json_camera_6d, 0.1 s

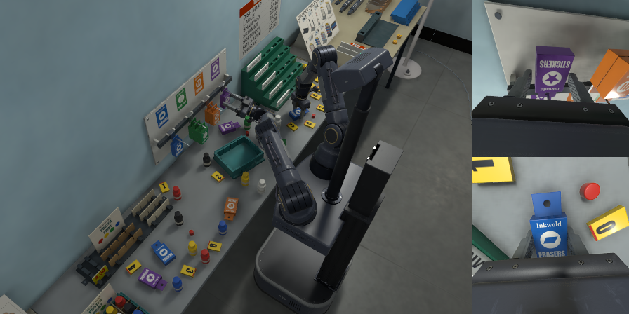R 347 -244 2162, -1 63 77, 50 67 -55, 53. L -41 -295 1984, -90 -43 4, -38 74 -55, 64. Base. Camera 1533, 0 -63 -77
{"right": {"position": [0.347, -0.244, 2.162], "rotation": [0.864, -0.386, 0.324, 0.504, 0.670, -0.545], "gripper": 0.053}, "left": {"position": [-0.041, -0.295, 1.984], "rotation": [-0.208, 0.515, 0.832, -0.380, 0.741, -0.554], "gripper": 0.064}, "base": [0.000, 0.000, 0.000]}

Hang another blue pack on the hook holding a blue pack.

{"right": {"position": [0.347, -0.243, 2.162], "rotation": [0.864, -0.386, 0.323, 0.504, 0.671, -0.544], "gripper": 0.050}, "left": {"position": [-0.041, -0.295, 1.984], "rotation": [-0.209, 0.513, 0.833, -0.380, 0.742, -0.552], "gripper": 0.064}, "base": [0.000, 0.000, 0.000]}
